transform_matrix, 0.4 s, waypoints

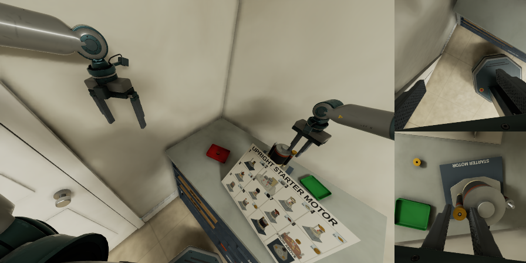R 668 -384 1066, 0 0 -100, 80 60 0, 33. L 469 371 1290, 0 0 -100, 0 -100 0, 128. Base. Camera 137 18 1609, 72 16 -68, 21 -98 0
right matrix: -0.598 0.801 -0.002 0.668 0.801 0.598 0.002 -0.384 0.003 0.000 -1.000 1.066; gripper: 0.033
left matrix: 1.000 0.000 -0.002 0.469 0.000 -1.000 -0.001 0.371 -0.002 0.001 -1.000 1.290; gripper: 0.128
base: 0.000 0.000 0.000

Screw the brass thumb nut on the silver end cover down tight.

right matrix: -0.986 -0.167 -0.002 0.668 -0.167 0.986 0.001 -0.385 0.002 0.002 -1.000 1.066
left matrix: 1.000 0.000 -0.001 0.469 0.000 -1.000 -0.001 0.371 -0.001 0.001 -1.000 1.290
